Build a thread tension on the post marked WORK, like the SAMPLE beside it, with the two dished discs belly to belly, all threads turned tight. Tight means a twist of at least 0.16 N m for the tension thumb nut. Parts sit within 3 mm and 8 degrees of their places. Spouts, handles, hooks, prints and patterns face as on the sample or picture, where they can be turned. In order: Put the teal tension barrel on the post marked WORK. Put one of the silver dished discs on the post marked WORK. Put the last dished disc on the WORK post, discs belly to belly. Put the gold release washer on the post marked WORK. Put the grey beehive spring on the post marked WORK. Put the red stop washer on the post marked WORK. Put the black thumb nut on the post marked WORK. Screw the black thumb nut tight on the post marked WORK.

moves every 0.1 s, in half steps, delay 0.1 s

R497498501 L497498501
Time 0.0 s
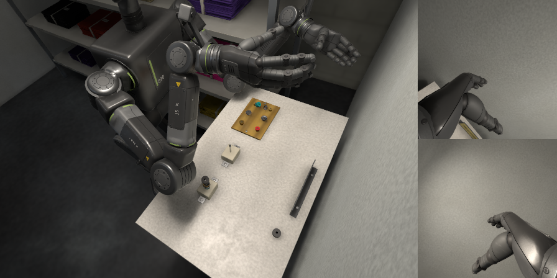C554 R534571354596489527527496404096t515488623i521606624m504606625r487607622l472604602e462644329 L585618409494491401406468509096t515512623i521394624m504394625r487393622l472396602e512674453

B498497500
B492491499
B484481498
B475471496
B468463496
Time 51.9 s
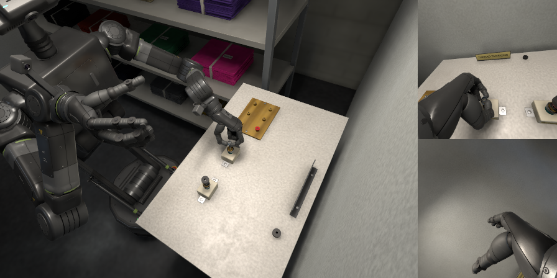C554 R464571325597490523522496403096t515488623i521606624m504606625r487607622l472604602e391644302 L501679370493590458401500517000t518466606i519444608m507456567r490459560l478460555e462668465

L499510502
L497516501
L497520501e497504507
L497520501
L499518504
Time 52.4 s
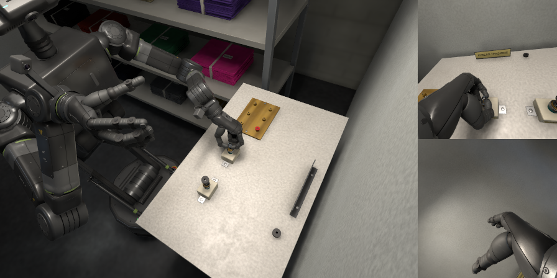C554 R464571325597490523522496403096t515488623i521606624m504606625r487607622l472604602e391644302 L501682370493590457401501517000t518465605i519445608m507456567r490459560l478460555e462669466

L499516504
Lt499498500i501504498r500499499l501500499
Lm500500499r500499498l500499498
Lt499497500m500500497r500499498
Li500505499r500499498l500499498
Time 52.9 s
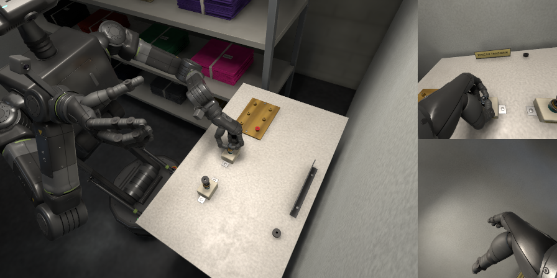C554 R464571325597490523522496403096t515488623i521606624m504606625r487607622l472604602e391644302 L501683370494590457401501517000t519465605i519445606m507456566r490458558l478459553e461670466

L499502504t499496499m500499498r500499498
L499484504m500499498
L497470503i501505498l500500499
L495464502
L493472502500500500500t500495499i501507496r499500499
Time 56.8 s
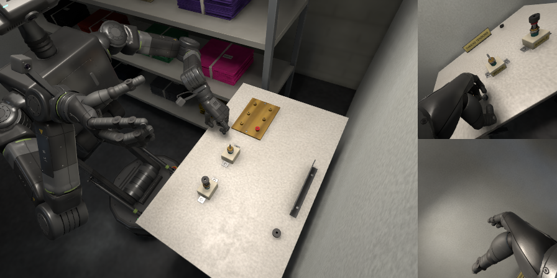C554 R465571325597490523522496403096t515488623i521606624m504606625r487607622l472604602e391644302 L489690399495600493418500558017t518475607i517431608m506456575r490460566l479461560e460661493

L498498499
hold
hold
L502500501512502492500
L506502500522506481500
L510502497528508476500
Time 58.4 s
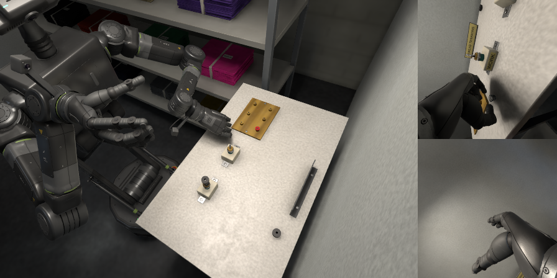C554 R464571325597490523522496403096t515488623i521606624m504606625r487607622l472604602e391644302 L497693400543579544428501570017t518475607i517431608m506456575r490460566l479461560e466661474

L500516500519504484500
L500516500
L500510500503502497500
L499506502
hold
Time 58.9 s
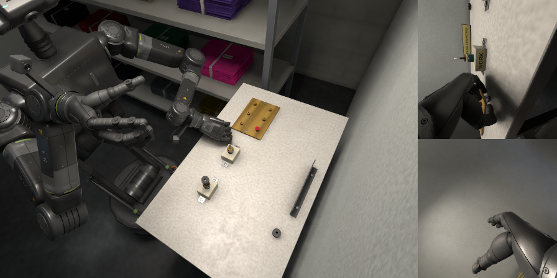C554 R464571325597490523522496403096t515488623i521606624m504606625r487607622l472604602e391644302 L498697400550571550430500571017t518475607i517431608m506456575r490460566l479461560e466663472

hold
hold
Lt499500499
hold
L499500502
Le504494500
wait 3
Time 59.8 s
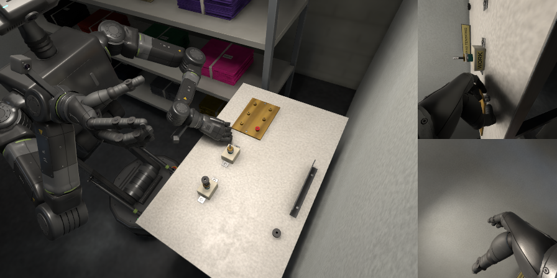C554 R464571325597490523522496403096t515488623i521606624m504606625r487607622l472604602e391644302 L498697401550571550430500571016t516475606i517431608m506456575r490460566l479461560e466662472

Lt501496500i501505500
hold
Li501505500
Lt500498500i500505500
Li500505500
Lt500498500i500505500
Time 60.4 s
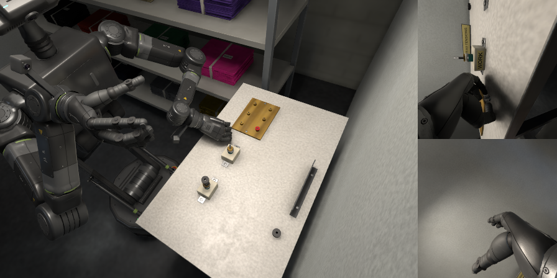C554 R464571325597490523522496403096t515488623i521606624m504606625r487607622l472604602e391644302 L498697401550571550430500571009t517471606i518437608m506456575r490460566l479461560e466662472

Lt500497500i500505500
Lt500496500i500505500
Lt501500500i500501500
Lt501498499i501502498m500500498r500500499l500500498
Lt501497498i501504497m500500497r500500497l500500497
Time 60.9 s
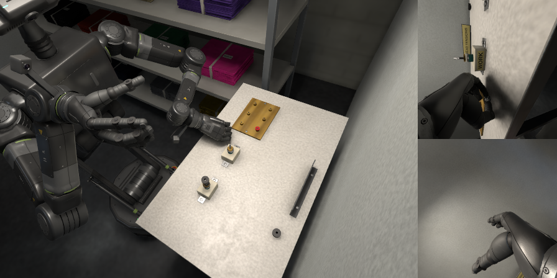C554 R464571325597490523522496403096t515488623i521606624m504606625r487607622l472604602e391644302 L498697401550571550430500571005t517469606i518441608m506456574r490460566l479461560e466662472

Lm500500497l501500497
L497496501497500503500t500496499i500505499m500500497r500500497l501499497
L496490499489500511500t500497499m500500497r500500497
L494486498480500518500t500498499i501504499m500500497l500500498
L494486498476500523500t500499499i500503499m500500497r500500497l500500498
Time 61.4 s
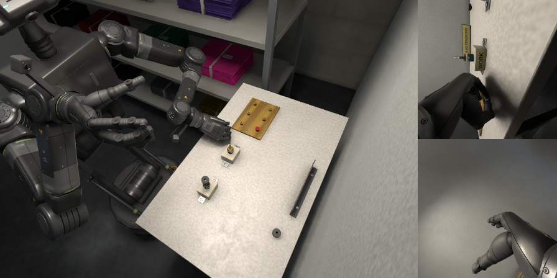C554 R465571325597490523522496403096t515488623i521606624m504606625r487607622l472604602e391644302 L497696400546576546430500571003t518467606i518441608m507456569r490460561l479460555e466661474

L494488500473500526500m500500497r500499498l500499498
L494492498472500528500m500500499l500499499
L493494497472500528500r500499500l500500501
L493494495471500527500
L493496497471500527500
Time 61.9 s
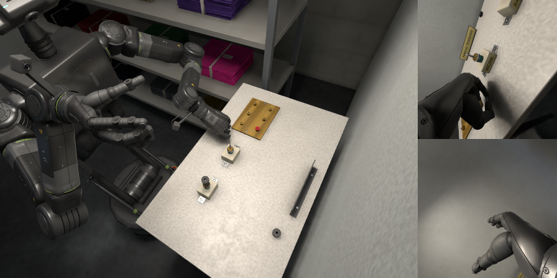C554 R464571325597490523522496403096t515488623i521606624m504606625r487607622l472604602e391644302 L495695399526593526430500571004t518467606i518441608m507456567r490459559l479460554e464661483

L493498497472500528500
L493498497472500528500
L493498495471498527500e490492533
L493498497472498528500
L493498495473500526500
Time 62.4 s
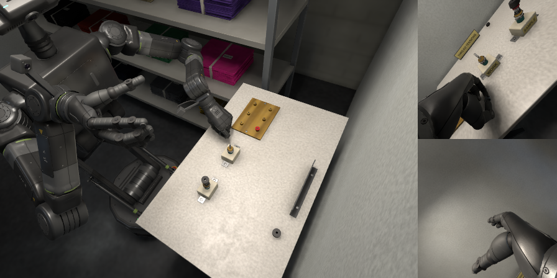C554 R465571325597490523522496403096t515488623i521606624m504606625r487607622l472604602e391644302 L493695397501600501429500571004t518467606i518441608m507456567r490459559l478460554e462659491

L491502495472500528500
L491502497471500527500
L493502497471500527500
L493504497473500526500
L493506497472500528500
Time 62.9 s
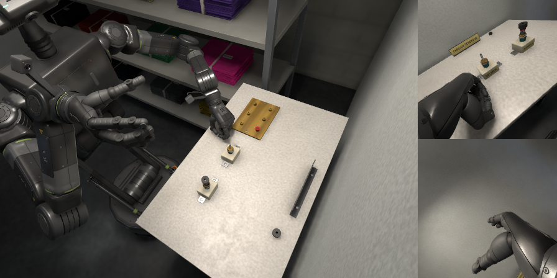C554 R465571325597490523522496403096t515488623i521606624m504606625r487607622l472604602e391644302 L490696395477595477430500571004t518467606i518441608m507456567r490459559l478460554e458660497

L494506498472500528500
L496504499477500521500
L498502499
hold
hold
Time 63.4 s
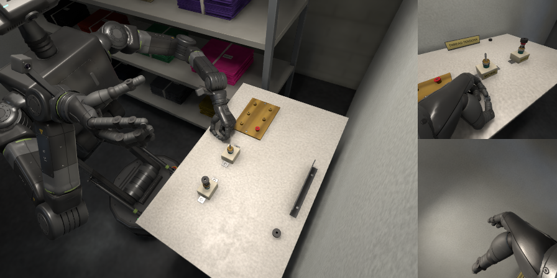C554 R465571325597490523522496403096t515488623i521606624m504606625r487607622l472604602e391644302 L489697394461584461430500571004t518467606i518441608m507456567r490459559l478460554e455662499

hold
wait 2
L494496498
hold
L496498499
hold
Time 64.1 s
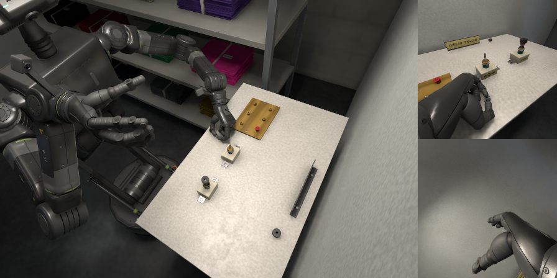C554 R465571325597490523522496403096t515488623i521606624m504606625r487607622l472604602e391644302 L489697393461584462430500571004t518467606i518441608m507456567r490459559l478460555e455662499

hold
hold
L498500499
L498502499
L498504499
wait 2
Lt499500500i501502499m500500501r500500501
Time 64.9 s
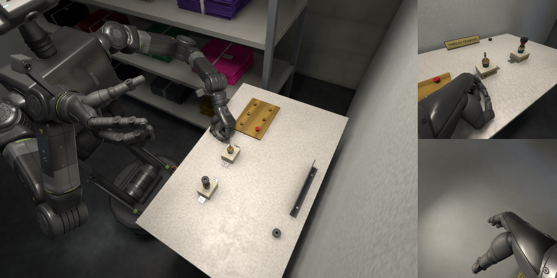C554 R465571325597490523522496403096t515488623i521606624m504606625r487607622l472604602e391644302 L489698393461584462430500571003t518467606i518441608m507456567r490459559l478460555e455662499

Lt499500500i500501500r500500501
Lt500501500i500499500m500500499r500500499
Lt500501500m500500499r500500499
Lt500502500i499498500
Lt500503500i499497500
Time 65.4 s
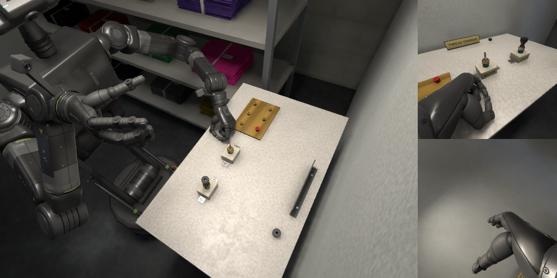C554 R465571325597490523522496403096t515488623i521606624m504606625r487607622l472604602e391644302 L489698393461584462430500571005t517468606i518440608m507456567r490459559l478460555e455662499

Lt500506500i499492500m500500501r500500501l500500501
Lt500509501i499490499m500501504r500500502l500500502
Lt500508502i499491500m500500506l501501503
Lt499506500r500500502l501501503
Li500501500m500500503r500500502
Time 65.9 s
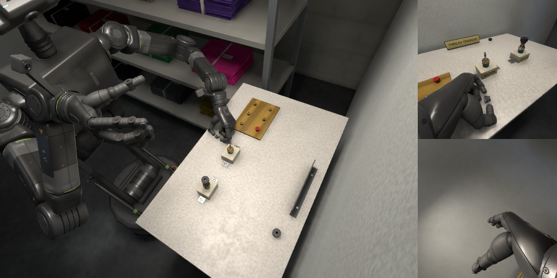C554 R465571325597490523522496403096t515488623i521606624m504606625r487607622l472604602e391644302 L489698393461584462430500571020t518478607i517429608m507456571r490459561l479461557e455662499

Lt499499500m500500502r500501504l500500502
Lt499498500i500501500
Lt500496499i501502499m500500498r499500500l500499499
Lt500495499i501503499m500500497r500500497l501500497
Lt500495499i500504499m500500497r500500497l501500497
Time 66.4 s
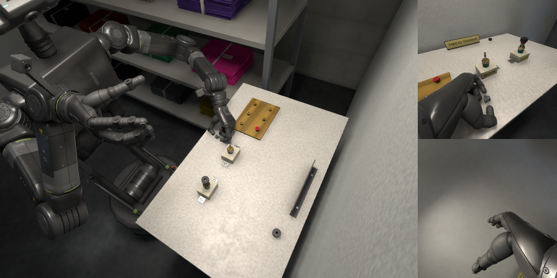C554 R465571325597490523522496403096t515488623i521606624m504606625r487607622l472604602e391644302 L489698393461584462430500571018t517477606i517431607m507456572r490460564l479460558e455662499

Lt500496500m500500497r500500497l501500498
L496498500501500498500t500497500i500503500m500500497r500500497l500500498
L496496500511500489500t500502501i500497502m500500504r500499504l500500502
L496494499520500480500r500499504l500501503
L497492497527500474500t499504502i499497501
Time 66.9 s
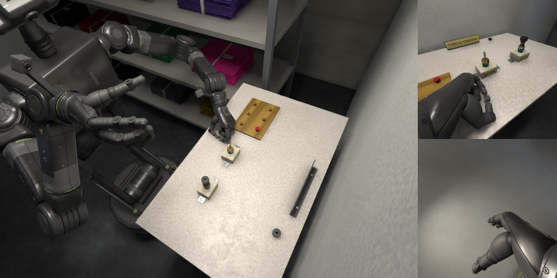C554 R465571325597490523522496403096t515488623i521606624m504606625r487607622l472604602e391644302 L489698394466587466430500571013t517473606i518433608m507457572r490460563l479461557e456661498

L496494499528500472500t500501501r500500502l500500502
L498494499528500472500
L498492499528500470500t500500499
L496492499528502472500
L494494498528502472500
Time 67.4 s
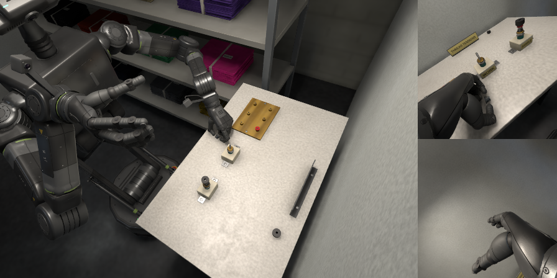C554 R465571325597490523522496403096t515488623i521606624m504606625r487607622l472604602e391644302 L490697394489599489430500571016t517475606i517432608m507456574r490459566l479461560e460661492

L494496498528500472500
L494496498528500470500
L494496498528500470500
L494498500528502472500
L496500500528500472500
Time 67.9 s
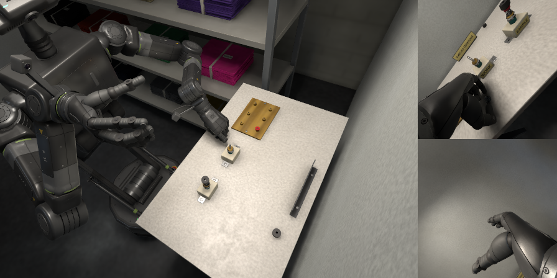C554 R465571325597490523522496403096t515488623i521606624m504606625r487607622l472604602e391644302 L490697395515598513430501572016t517475606i517432608m507456574r490459566l479461560e463662483

L496500499528500472500
L494500498529500473500
L496502499529500473500
L496502499528500472500e509498459
L496502500528502472500
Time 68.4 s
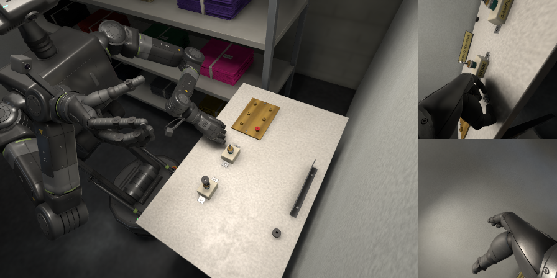C554 R465571325597490523522496403096t515488623i521606624m504606625r487607622l472604602e391644302 L490697395537585536430500572016t517475606i517432608m507456574r490459566l479461560e465664472

L497500501528502472500
L498502499524500475500
L498500499514500484500
hold
hold
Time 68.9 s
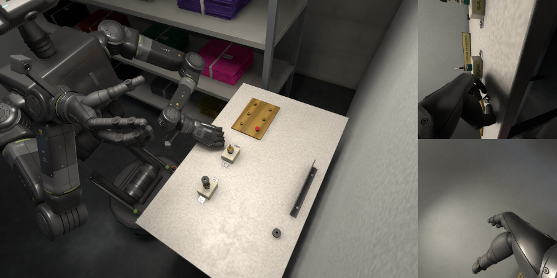C554 R464571325597490523522496403096t515488623i521606624m504606625r487607622l472604602e391644302 L490697396553568550431500572016t517475606i517432608m507456574r490459566l479461560e465664466

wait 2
L499500502
L500500504
Li500500499
hold
L499500502t500500501
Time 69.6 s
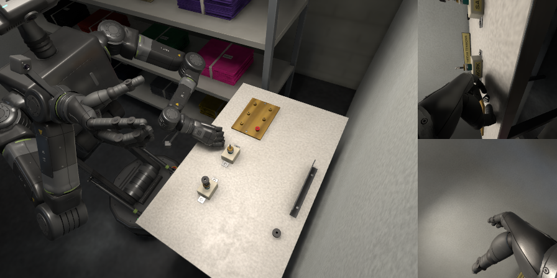C554 R464571325597490523522496403096t515488623i521606624m504606625r487607622l472604602e391644302 L491697396553568550431500572016t516475606i517431607m507456574r490459566l479461560e465664466

Li500499500
Lt501498501i500502501
Lt501495501i500504501
hold
Li501505500
Lt501498500i501505500
Li501505500
Lt501498500i501505500
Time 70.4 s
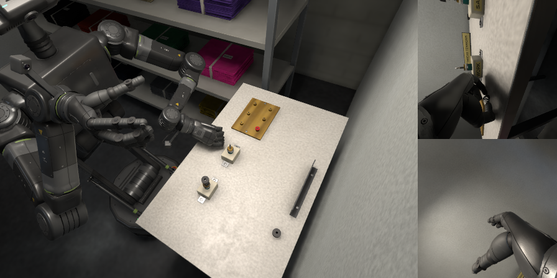C554 R464571325597490523522496403096t515488623i521606624m504606625r487607622l472604602e391644302 L491697396553568550431500572008t517470607i518437608m507456574r490459566l479461560e465664466

Lt501497500i501505500
L497502501502500501500i500505500
Li500503500
Lt500499498i500502498r500500499
Lt501496497i501504497m500500497r500500497l500500497
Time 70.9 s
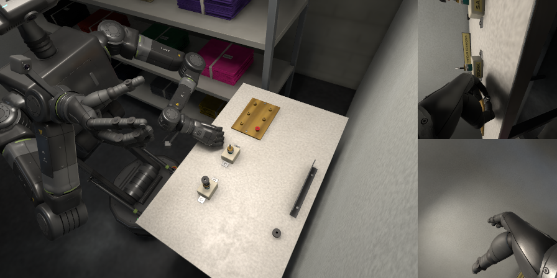C554 R464571325597490523522496403096t515488623i521606624m504606625r487607622l472604602e391644302 L491696396553568550431500572005t517468607i518440608m507456574r490459566l479461560e466664466

L499500504i501505497l501500497
L497488503494498504500m500500497r500500497
L499476502486496508500m500500497r500500497l501499497
L500466500478496513500i501505498m500500497
L503468499472494517500t500499499i501504499m500500497r500500497l500500498
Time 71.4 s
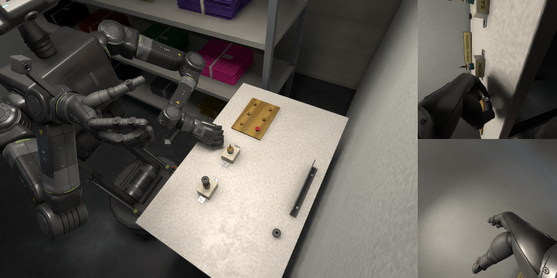C554 R465571325597490523522496403096t515488623i521606624m504606625r487607622l472604602e391644302 L491694396549573547430502571004t518468606i518440608m507456569r491460562l479460555e466663468

L503468499470492519500m500500497r499499498l500499499
L503470497470492519500m500500499
L505470493467492520500t499499499e502494524
L505472493467492520500
L505472491469492520500
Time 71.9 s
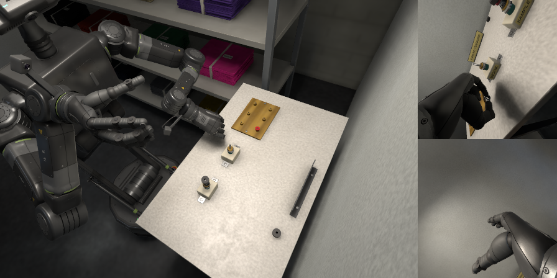C554 R464571325597490523522496403096t515488623i521606624m504606625r487607622l472604602e391644302 L491688394532591527424508565004t518468606i519440608m507456567r490459559l479459554e466662474

L505474491469492520500
L508476490469492520500
L509476488467492520500
L509478486467492520500m500500501r500500501l500501501
L509478486467492520500
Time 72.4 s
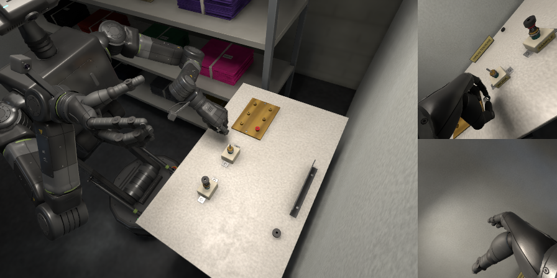C554 R464571325597490523522496403096t515488623i521606624m504606625r487607622l472604602e391644302 L493682390514599502418510557004t517468606i519440608m507456567r490459559l479459554e464663478

L508480484469492520500
L508482484470492519500
L509484482469492520500
L511484483467492520500e490508509
L511486481467492520500
